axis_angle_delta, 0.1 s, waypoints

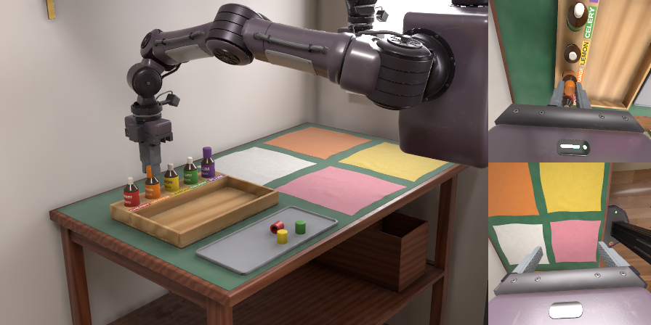R 420 -211 262, 0 0 -100, -100 -1 0, 110. L 656 284 104, 1 -1 -100, -100 -1 -1, 21. Base. Camera -446 1172 598, 64 -70 -33, -74 -67 -3

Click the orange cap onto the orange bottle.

right position: 0.0 0.0 0.0
left position: 0.0 0.0 0.0; rotation: -0.03 1.00 0.05 0.5; gripper: 3.6
base: 0.0 0.0 0.0
